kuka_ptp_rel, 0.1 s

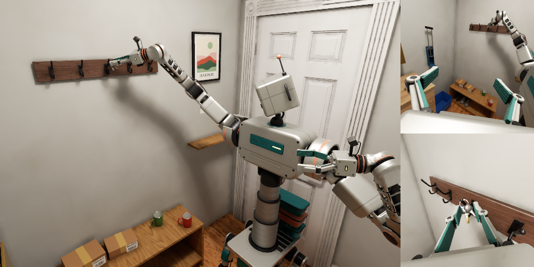R joints 149 40 -113 46 -152 88 -2, 621 -708 1257, 62 -75 -20, -71 -66 26, 36. L joints 13 61 42 132 -77 78 -36, 374 302 951, 49 -87 -9, -87 -49 -8, 144. Torso joints 363. Camera 1151 666 1350, -60 -71 -35, -76 65 0

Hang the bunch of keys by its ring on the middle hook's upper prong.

R: PTP_REL {A1 0.02, A2 0.96, A3 -0.10, A4 1.16, A5 -0.29, A6 -0.11, A7 0.46}
R: GRIP(33.0)
